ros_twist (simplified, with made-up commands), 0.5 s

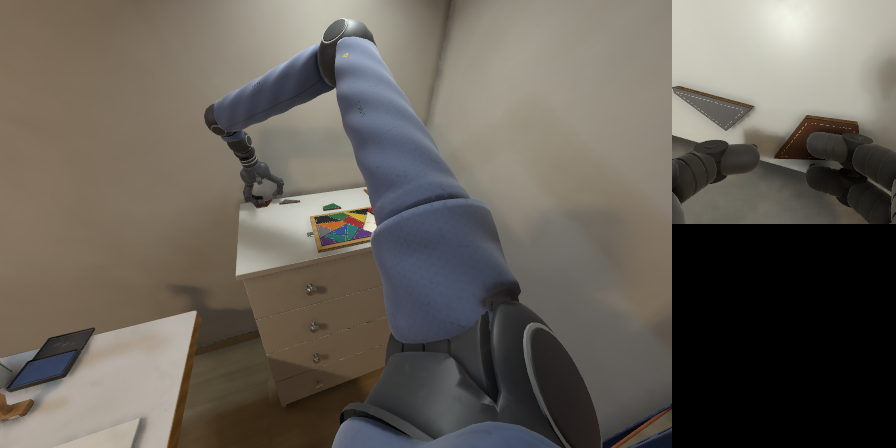R 881 -571 20, 5 -32 -95, 48 84 -26, 38, tips 0 -32 159, 15 28 159, -15 30 160. Base. Head -51 32. Camera 113 -76 434, 53 -66 -53, -78 -63 0

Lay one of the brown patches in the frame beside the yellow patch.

twist: {linear: {x: -0.012, y: 0.008, z: 0.000}, angular: {x: 0.00, y: 0.00, z: 0.00}}
gripper: {position: 0.040}
thumb: {thumb_x: 0.000, thumb_y: 0.000, thumb_z: 0.000}
index: {index_x: 0.000, index_y: 0.004, index_z: 0.001}
middle: {middle_x: 0.000, middle_y: 0.000, middle_z: 0.000}
cmd_vel: {linear: {x: 0.000, y: 0.000}, angular: {z: 0.000}}
head: {pan: 0.00, tilt: 0.00}
